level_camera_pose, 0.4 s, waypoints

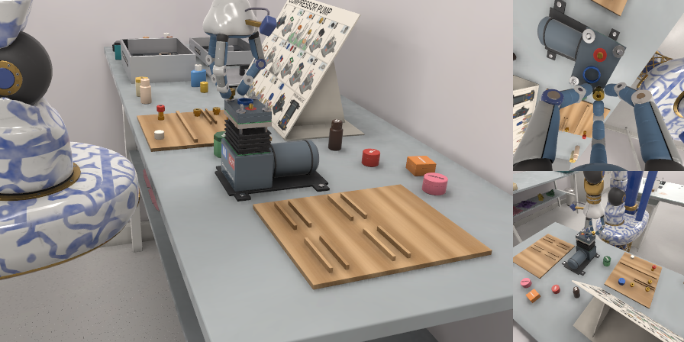R -37 240 904, 0 100 0, -98 0 -21, 22, tips 0 -19 147, 16 10 146, -16 9 146. Base. Camera 406, 1 40 92, 100 -3 0
R491560476500600500402500479022t500500500i500500500m500500500 B500500500

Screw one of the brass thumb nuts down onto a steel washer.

R491560476500600500402500482014t500505500i497498500m503498500
